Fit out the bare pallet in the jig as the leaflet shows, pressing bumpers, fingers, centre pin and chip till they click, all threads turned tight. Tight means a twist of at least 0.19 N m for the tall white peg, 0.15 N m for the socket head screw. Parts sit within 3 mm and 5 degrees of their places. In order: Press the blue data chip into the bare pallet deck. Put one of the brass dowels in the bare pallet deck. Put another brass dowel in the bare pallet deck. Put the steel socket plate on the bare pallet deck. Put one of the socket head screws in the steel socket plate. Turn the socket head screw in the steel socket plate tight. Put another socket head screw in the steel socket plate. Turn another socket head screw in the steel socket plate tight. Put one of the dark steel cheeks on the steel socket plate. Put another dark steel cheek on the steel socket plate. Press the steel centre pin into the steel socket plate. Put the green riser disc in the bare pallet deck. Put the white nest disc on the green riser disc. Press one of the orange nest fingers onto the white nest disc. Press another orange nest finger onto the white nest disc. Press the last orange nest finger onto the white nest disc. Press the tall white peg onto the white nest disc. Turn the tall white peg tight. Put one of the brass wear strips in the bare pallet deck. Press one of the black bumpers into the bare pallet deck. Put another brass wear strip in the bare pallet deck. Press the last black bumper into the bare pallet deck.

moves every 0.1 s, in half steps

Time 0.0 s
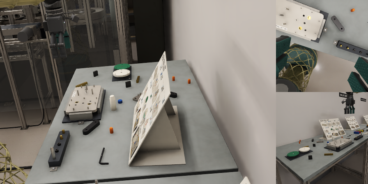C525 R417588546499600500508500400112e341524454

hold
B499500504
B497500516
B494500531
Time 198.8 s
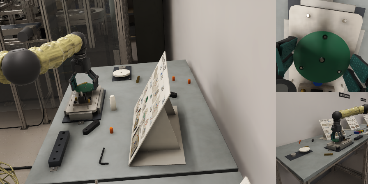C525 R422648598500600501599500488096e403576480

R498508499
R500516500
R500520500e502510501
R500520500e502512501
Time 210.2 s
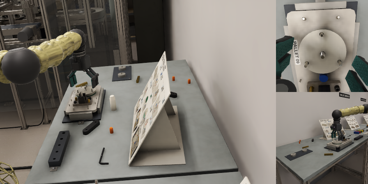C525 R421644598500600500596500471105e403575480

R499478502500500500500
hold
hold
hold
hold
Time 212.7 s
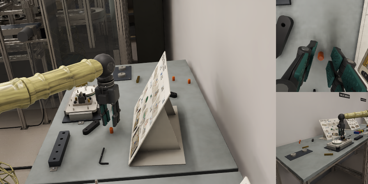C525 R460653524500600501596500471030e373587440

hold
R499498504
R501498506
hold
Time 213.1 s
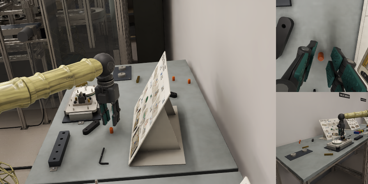C525 R460653525500600500596500471030e373587441

hold
hold
hold
R501520496
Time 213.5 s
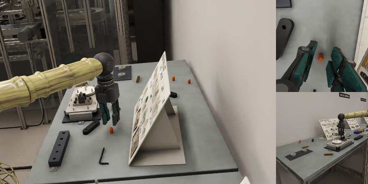C525 R460652525500600500596500471030e373587441

R502536494
R501538498
R499528502
R498514503498500499500
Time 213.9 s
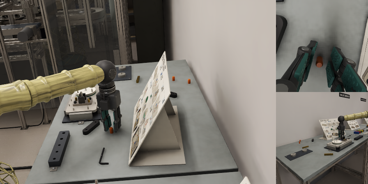C525 R460660524500600500596500471030e374588441

R498502503
hold
hold
hold
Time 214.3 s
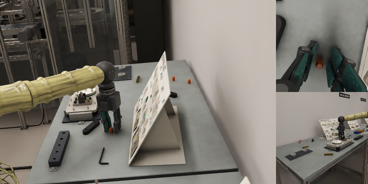C525 R460661524500600500596500471030e374588441

R499498502500500500470
hold
hold
hold
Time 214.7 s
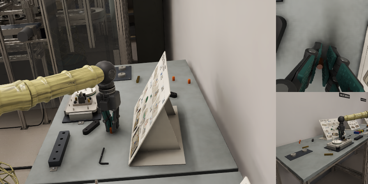C525 R460660524500600500596500471013e374588441

R498498499
R500488500
R498474503
R494460515
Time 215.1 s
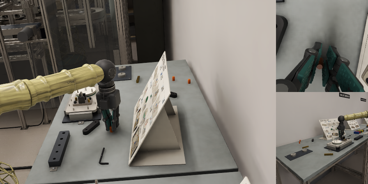C525 R460658524500600500596500471013e373588441

R487450530
R479440551
R472434571e522488521
R466434591e529486528
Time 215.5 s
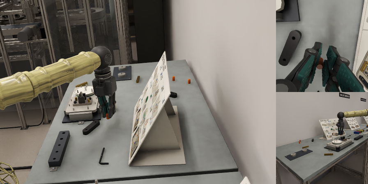C525 R456646534501600500596499471013e376585444

R459444601
R457454609
R457468614
R456480615
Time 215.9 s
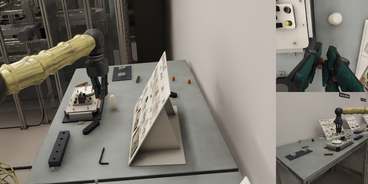C525 R447636557501600499596499471013e386579454

R455492613e545482558
R457502609e546484564
R459512603e545484568
R464514597e540488562
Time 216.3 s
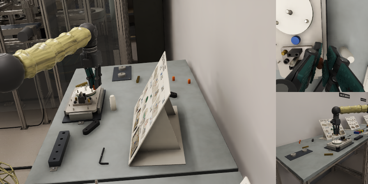C525 R438636581500600499596499471013e396575468

R465516588e534494556
R471518570
R481520548
R491514523
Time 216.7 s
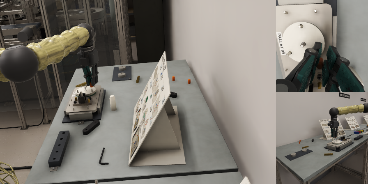C525 R432640596500600499596499471013e402573480

R495506507
hold
hold
hold
R500500500
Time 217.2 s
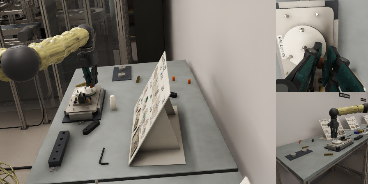C525 R431641597500600500596500471013e403573480

hold
R500500497
R500500497
hold
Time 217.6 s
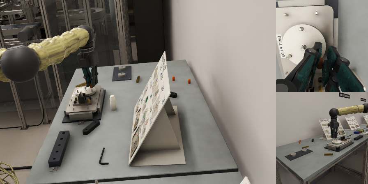C525 R431641596500600500596500471013e402574480

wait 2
R498500503
R497500508502498501500
R498504506
R500508503
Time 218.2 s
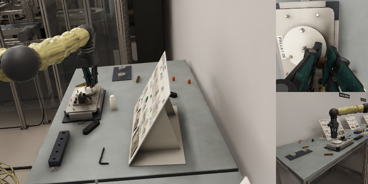C525 R431641597500600500596500472013e403574480

R499510502
R499510502
R497516500
R498522499
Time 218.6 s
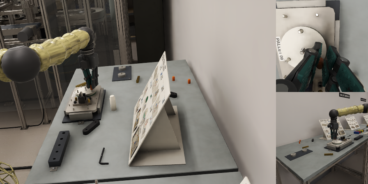C525 R431644597500600500596500472013e403574480

R500526500
R499524502e503516502
R499520502
hold
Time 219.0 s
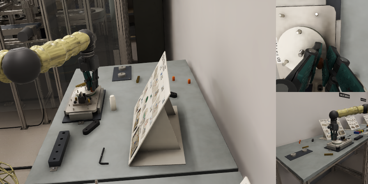C525 R431646597500600500596500472013e403576481

hold
R499508502
R499498502
R499496502
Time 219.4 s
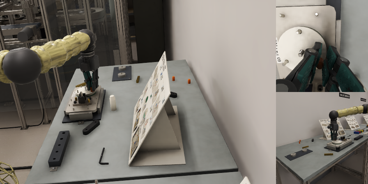C525 R431646597500600500596500472013e403576481

hold
R497496500
hold
R499496502500500500510
R499496502500500500508
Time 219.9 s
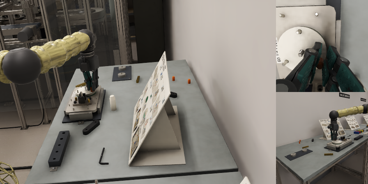C525 R431646597500600500596500472013e403575480

hold
hold
R500496500
R498476499
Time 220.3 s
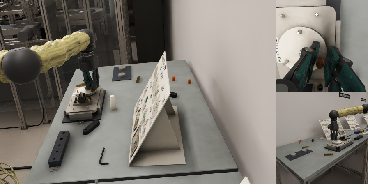C525 R431645597500600500596500472021e403575480

R497456500
R499466502
R499488502
hold
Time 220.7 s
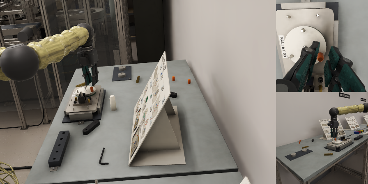C525 R431639597500600500596500472021e402573480

hold
R480482498
R456462496e492494487
R439444496e488488482
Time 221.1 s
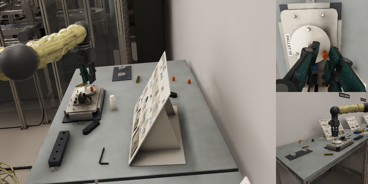C525 R427635596500600500596500472021e401572478

R430438495e487480484
R429434494e487478484
R430438495e489478488
R442448496e491482491
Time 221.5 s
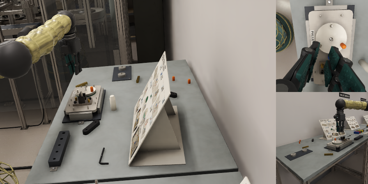C525 R414623595501600501596499472021e399567475

R456462496
R477480498
hold
hold
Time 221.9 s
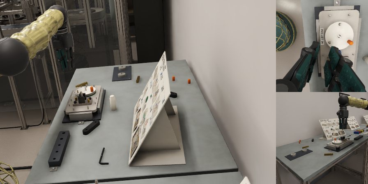C525 R406617594500600500596500472021e398566474

hold
hold
hold
R499498502
R498498503
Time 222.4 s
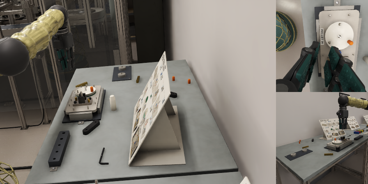C525 R406617594500600500596500472021e398566474

hold
hold
hold
B500500502
B500500506
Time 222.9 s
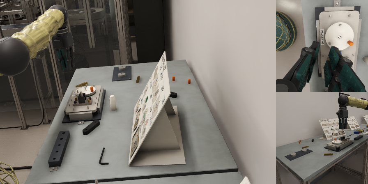C525 R406617595500600500596500472021e398565475

B500500513
B500500520
B500500526
R499500504 B500500533
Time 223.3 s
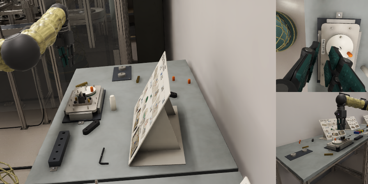C525 R405617606500600500598500479021e403565483

B500500539
B500500545
B500500550
B500500556
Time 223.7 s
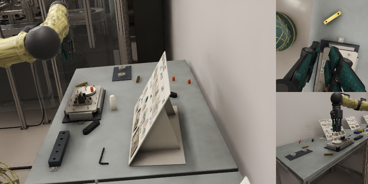C525 R400617625500600500600500490021e415565506

B500500561
R498498503 B499500566
B499500569
B500500573
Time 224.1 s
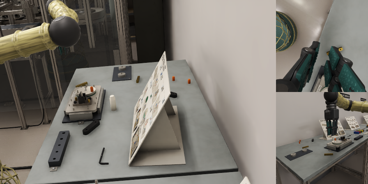C525 R385616658500600500599500513021e425565540

B500500577
B500500579
R497500500 B500500582
B500500583
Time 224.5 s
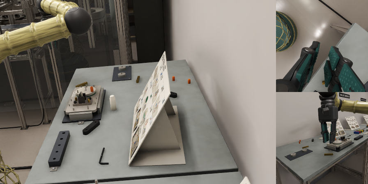C525 R362617690500600500593500536021e429565584

B500500585
B500500585
B500500585
B499500585
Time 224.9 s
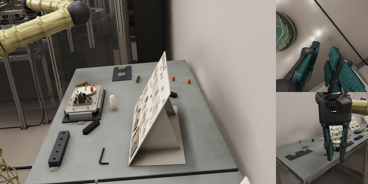C525 R329617717500600500581500559021e421565631

B499500583
B500500582
B500500580
B500500577
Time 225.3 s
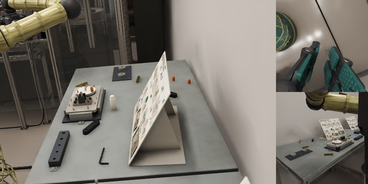C525 R293617733500600500564500577021e403565673

B500500573
B500500570
B500500566
B500500562
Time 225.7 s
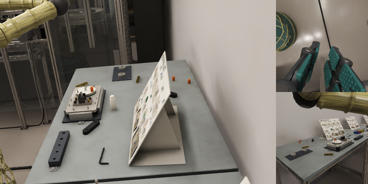C525 R260617740500600500547500588021e379565705

B500500557
R501498498 B500500551
B500500545
B500500540
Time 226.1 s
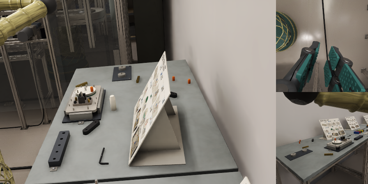C525 R235617740500600500533500594021e357565724

B500500534
R501500498 B500500527
B500500520
B500500514
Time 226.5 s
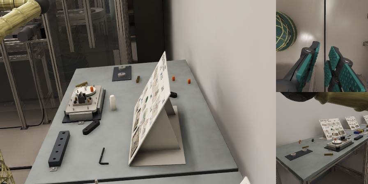C525 R223617739500600500526500597021e345565733

R502498501 B500500507
B500500500
R501500498 B503500493
B506500487
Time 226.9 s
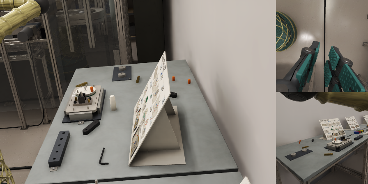C525 R223616739500600500526500597021e344565734

B509500480
B512500474
B515500468
R500498500 B518500462
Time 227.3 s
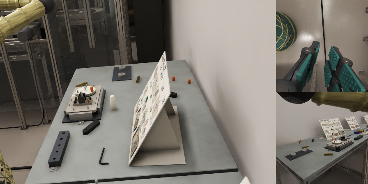C525 R234617746500600500534500594021e352565731

B521500456
R502500501 B524499450
B526499444
R501500498500502500500 B528499441
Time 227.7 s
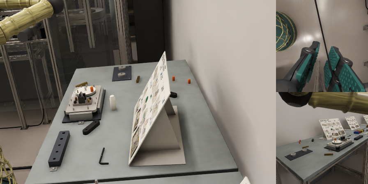C525 R255617755500600500548500588021e369565722

B531499436
B533498431
R502500501 B535498427
B536498424
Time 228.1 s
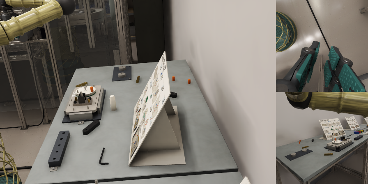C525 R285617762500600500565500576021e389565707

B537497421
B539497418
R500498497 B541497417
B541497415
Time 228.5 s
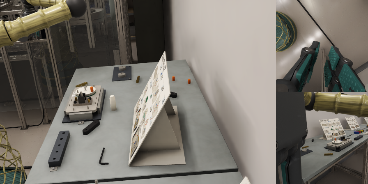C525 R321617762500600500582500557021e408565684

B541496414
B541496414
B542496415
B542496416
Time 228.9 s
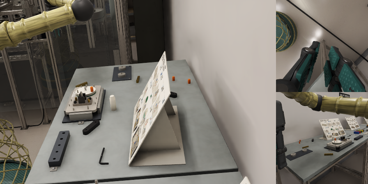C525 R354616753500600500593500537021e422565654

B541496417
B540496419
B540497421
B539497423
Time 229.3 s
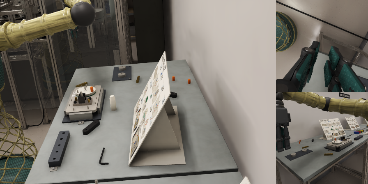C525 R391617734500600500600500510021e428565623

B537497424
B535497427
B534497432
B532497436
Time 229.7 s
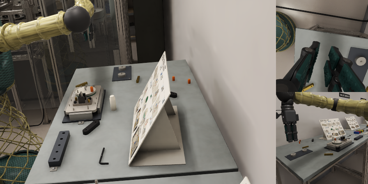C525 R412617714500600500600500490021e427565595

R499500504 B530497440
B527498445
B525498451
B523498455
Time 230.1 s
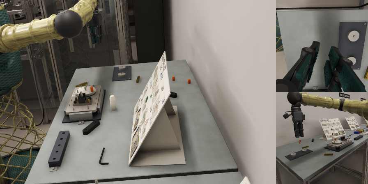C525 R430617692500600500596500471021e422565574

B520498460
B516498466
R496498502 B514499472
R498498503 B511499477
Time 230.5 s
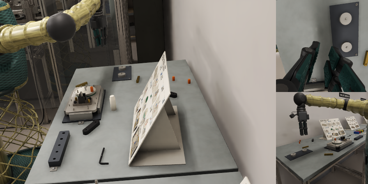C525 R436617680500600500593500462021e417565562

B508499482
R498500503500498500500 B505499488
hold
hold
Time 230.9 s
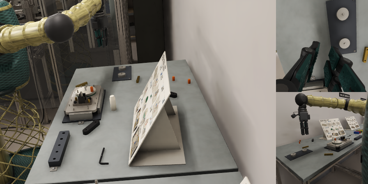C525 R438617677500600500592500461021e416565558

R499498502
hold
hold
hold
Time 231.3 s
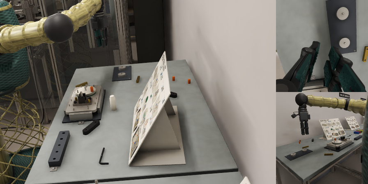C525 R438617676500600500592500461021e415565558

hold
R525502493500500500509 B500500500
R553508484
R580514473
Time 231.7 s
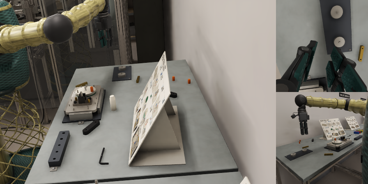C525 R446618674500600500592501461030e415566557

R596516467e501516496
R609518464e504518501
R617520462e508516506
R620522462e512510514
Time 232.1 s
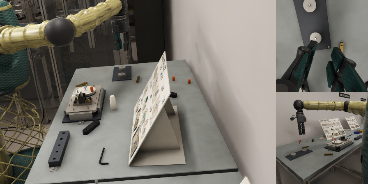C525 R470622666499600501592501461030e416569558

R621526460e515508518
R618528461e518510523
R618530461498500496500e522512528
R620534462e524514532
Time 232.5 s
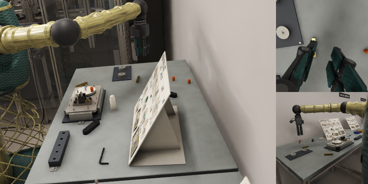C525 R496628657499600500592501461030e420571563

R619536463
R614542463
R610548465
R597554470e528526544
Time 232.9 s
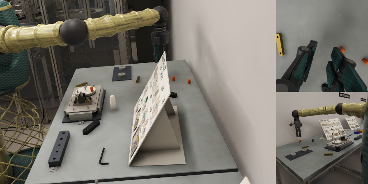C525 R521638649499600500592501461030e426574572

R580554476
R557548481
R535538488
R515520496
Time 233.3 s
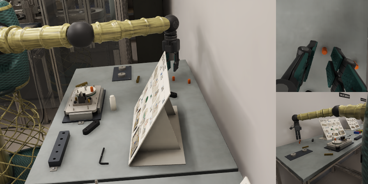C525 R532648646499600500592501461030e431579580

hold
hold
R499498502
R500502503
